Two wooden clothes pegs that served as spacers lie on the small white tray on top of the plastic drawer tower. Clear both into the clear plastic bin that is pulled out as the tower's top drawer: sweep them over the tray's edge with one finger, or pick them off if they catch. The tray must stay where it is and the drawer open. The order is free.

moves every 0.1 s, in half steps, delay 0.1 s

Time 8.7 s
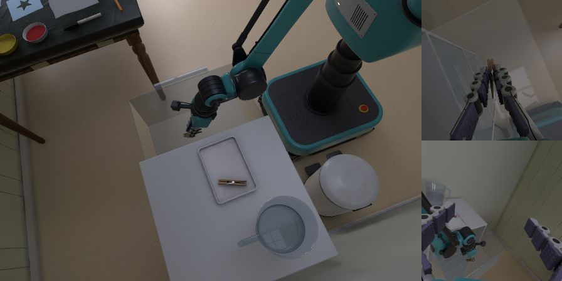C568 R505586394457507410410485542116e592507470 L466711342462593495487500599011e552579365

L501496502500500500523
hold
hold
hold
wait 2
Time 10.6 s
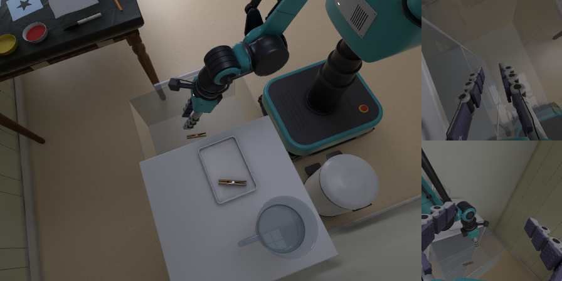C568 R505586394457507410410485542116e591507470 L472669335452588493486500599029e568544365

L569396414496498524500
L580420399495498525500
L588444390496498527500
L593466383495498525500
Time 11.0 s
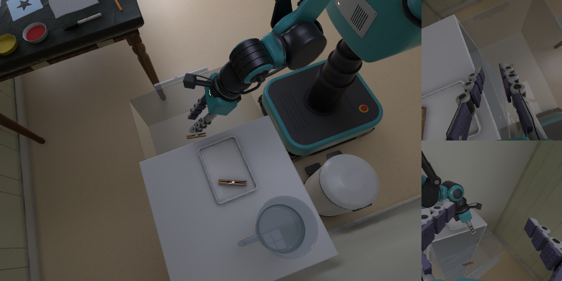C568 R505586394457507410410485542116e591507470 L481656323443582491485500599029e580533359

L596486381495498525500
L594500382496498524500
L593508386496498524500
L583510397497498521500
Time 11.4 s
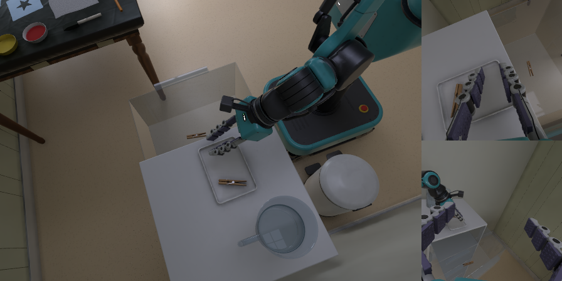C568 R505586394457507410410485542116e591507470 L497654302432572489484499599029e587534349

L572510414496498517500
L555508435497498513500
L538504455496498508500
L524500475
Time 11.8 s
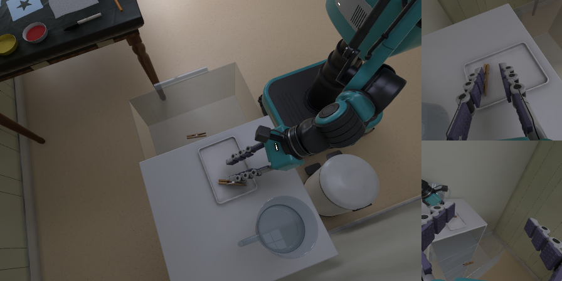C568 R505586394457507410410485542116e591507470 L507656290426566488483499599029e591537340

L511498488
hold
hold
hold
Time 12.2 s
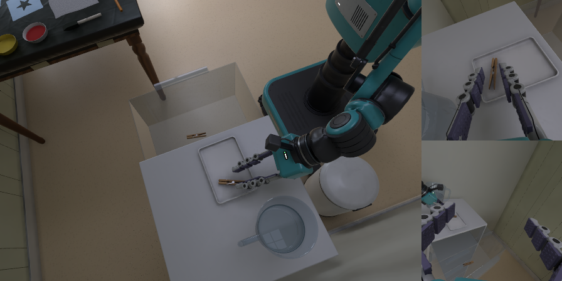C568 R505586394457507410410485542116e591507470 L508656288426566487483500599029e592538339

L493506501
L482518500501502502500
L475530498
L475536498
L479532500
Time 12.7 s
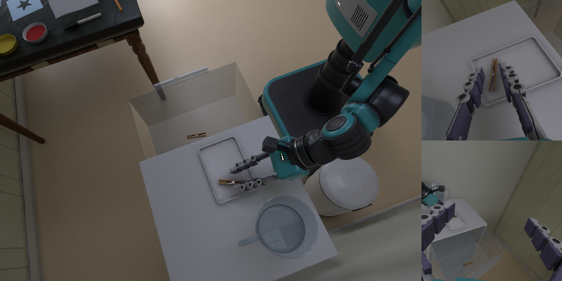C568 R505586394457507410410485542116e591507470 L505661288425565488484499599029e589542337

L486522502
L493512501
hold
hold
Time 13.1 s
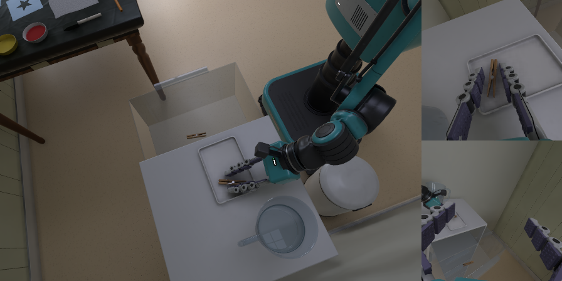C568 R505586394457507410410485542116e591507470 L503664287425565488484499599029e587545336

L501496502500500500471
hold
hold
hold
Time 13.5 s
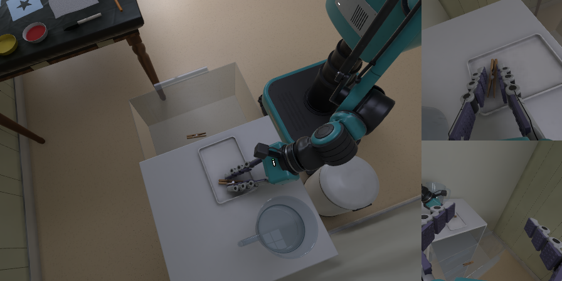C568 R505586394457507410410485542116e591507470 L503664287425565488484499599011e587545336

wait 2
L499482506
L499466511
L495442525500502497500
L489424546499506493500
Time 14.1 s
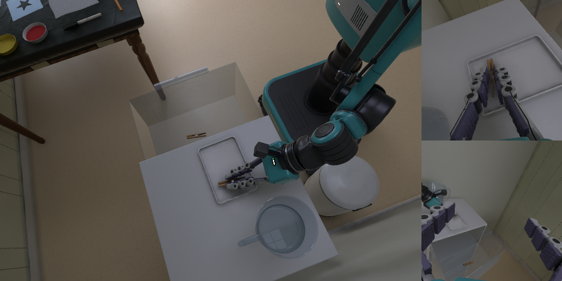C568 R505586394457507410410485542116e591507470 L503662288425565488484499599011e588542338

L479428580500514484500
L470446614500520479500
L464474637501526473500
L461496647501528467500
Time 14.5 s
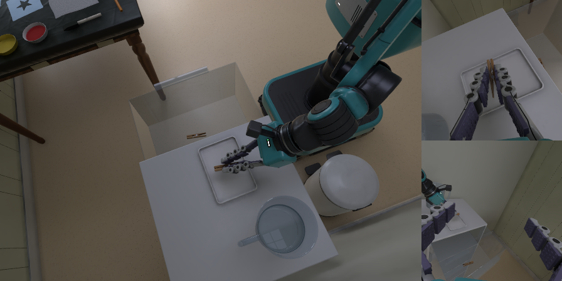C568 R505586394457507410411485542116e591507470 L499652300430571494491500600011e589532349

L460514648500530466500
L463530646499530464500
L465552639497530466500
L469574628497530466500
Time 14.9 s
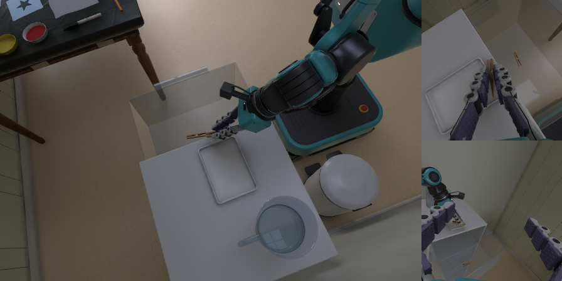C568 R505586394457507410410485542116e591507470 L493655323444583503506501600011e583531358

L473596611496528467500
L477614595496526470500
L482628578494524474500
L484636563494520477500
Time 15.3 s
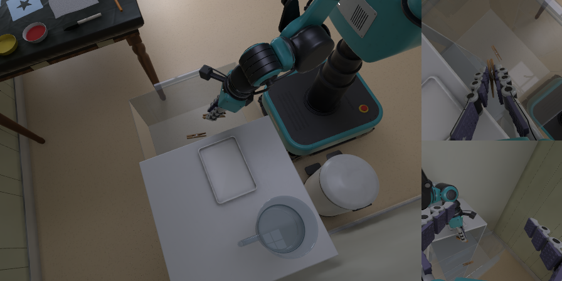C568 R505586394457507410410485542116e592507470 L488673341462592508523501597011e571541362

L491642549496518480500
L494644536496516483500
L497636528496514485500
L500620521496512485500
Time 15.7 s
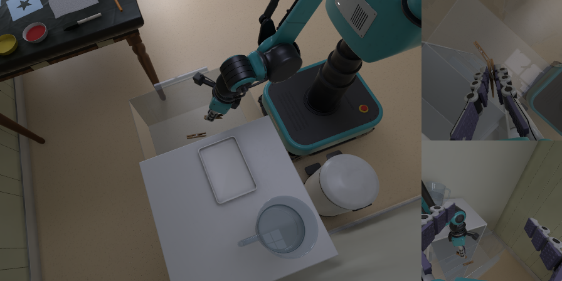C568 R505586394457507410410485542116e592507470 L486695348472596509532500595011e560559363

L498590517497508490500
L499564511496506493500
L501536507
hold
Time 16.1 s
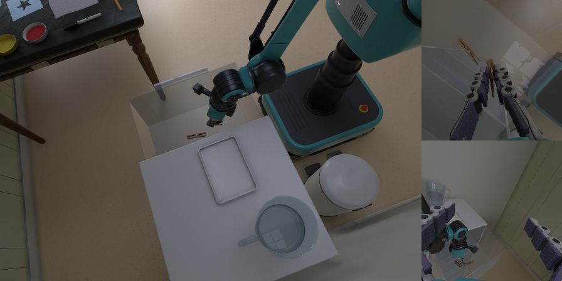C568 R505586394457507410410485542116e592507470 L486707350477597508535501594011e555570363

hold
hold
hold
L502496499500500500523
hold
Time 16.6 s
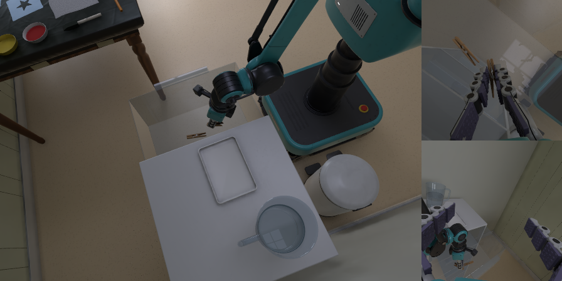C568 R505586394457507410410485542116e592507470 L486709350477597508536501593011e555571363

hold
hold
L501494502
L501482502
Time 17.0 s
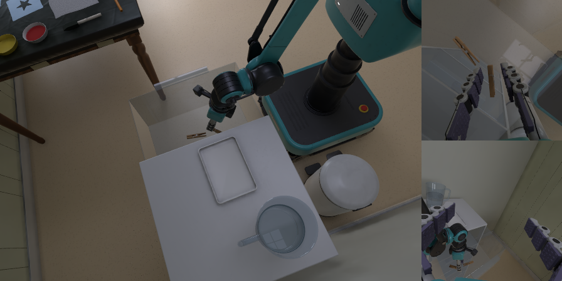C568 R505586394457507410410485542116e592507470 L486709350477597508536501593034e555571363

L501464502
L501430502
L501400502
L501374502
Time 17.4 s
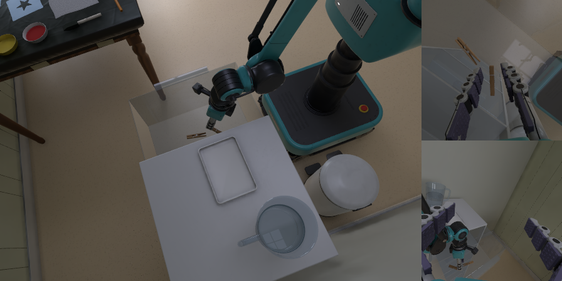C568 R505586394457507410410485542116e592507470 L486703350477597508536501593034e557564364

L503362500500500500540
L503356500501500502540
L504354502501500502540
L510352502502500506540
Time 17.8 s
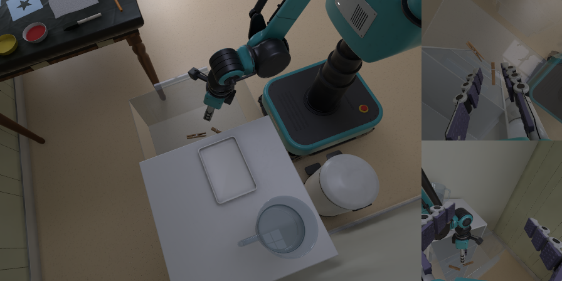C568 R505586394457507410410485542116e591507470 L486682350477597508536500593052e565547367

L518352506505500512540
L535356510507500520534
L548364514510500528500
L562380518515500537500
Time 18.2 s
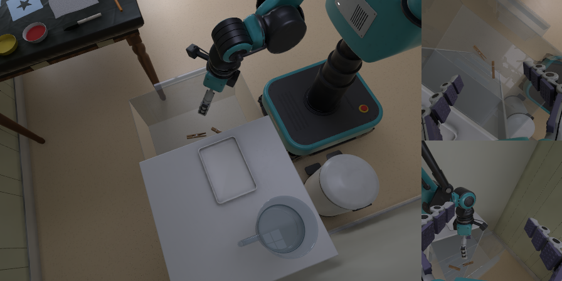C568 R505586394457507410410485542116e591507470 L489660351471595511536500593115e578530370

L570398522517500543500
L573418522519500544500
L573434522517500546500
L566448520515500540500
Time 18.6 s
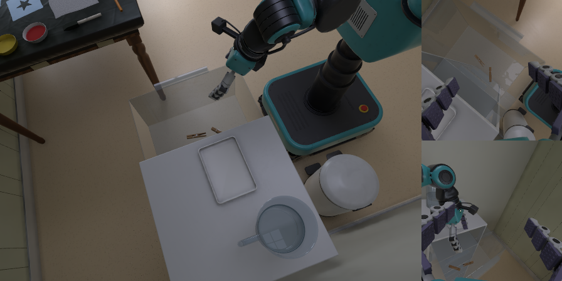C568 R505586394457507410410485542116e591507470 L499645354452586518536500593116e593519371

L557458518514500535500
L543468514511500525500
L529476510507500518500
L518484506
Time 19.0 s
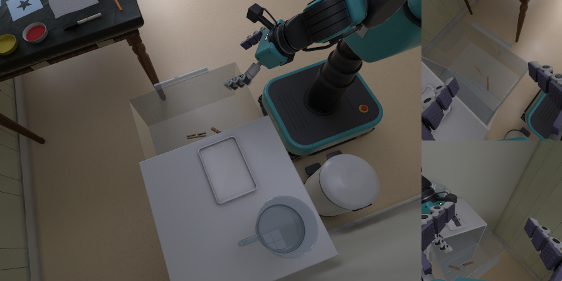C568 R505586394457507410410485542116e591507470 L508638357437574524536500593116e599516370

L511490504502502506500
hold
hold
L503498500500500500500
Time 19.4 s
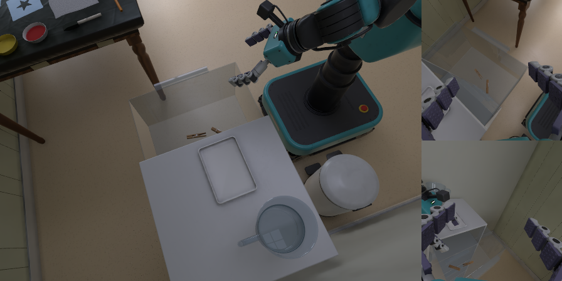C568 R505586394457507410410485542116e591507470 L509638357435572525536500593116e600516370

hold
L501498502
hold
hold
